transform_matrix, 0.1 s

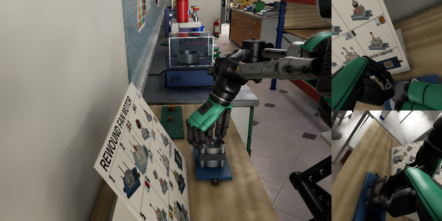R 435 -31 955, 15 14 -98, 18 97 16, 7, tips 14 35 125, 24 57 126, 6 56 126, -10 40 66, -21 39 59. L 493 30 953, -14 -15 -98, -93 -31 18, 8, tips 15 -35 125, 24 -59 125, 6 -57 126, -10 -41 66, -22 -39 59. Base. Camera 573 762 1363, 3 -92 -39, -100 -2 -3
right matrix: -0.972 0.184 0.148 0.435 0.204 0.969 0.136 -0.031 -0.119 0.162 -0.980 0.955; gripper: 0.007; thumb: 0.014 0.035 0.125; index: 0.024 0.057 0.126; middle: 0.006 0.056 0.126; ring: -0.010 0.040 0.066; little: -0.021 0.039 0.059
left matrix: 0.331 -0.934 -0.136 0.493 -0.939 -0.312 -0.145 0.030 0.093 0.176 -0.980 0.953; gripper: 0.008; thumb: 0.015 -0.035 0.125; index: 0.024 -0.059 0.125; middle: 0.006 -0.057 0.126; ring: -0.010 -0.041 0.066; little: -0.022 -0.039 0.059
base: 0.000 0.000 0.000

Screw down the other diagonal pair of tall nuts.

right matrix: -0.935 0.324 0.142 0.434 0.343 0.930 0.132 -0.032 -0.090 0.172 -0.981 0.954; gripper: 0.000; thumb: 0.016 0.049 0.121; index: 0.023 0.048 0.124; middle: 0.006 0.053 0.123; ring: -0.010 0.040 0.063; little: -0.021 0.039 0.057
left matrix: 0.190 -0.973 -0.133 0.493 -0.974 -0.171 -0.147 0.030 0.120 0.158 -0.980 0.953; gripper: 0.000; thumb: 0.016 -0.047 0.120; index: 0.023 -0.054 0.124; middle: 0.006 -0.054 0.123; ring: -0.010 -0.041 0.063; little: -0.021 -0.039 0.056
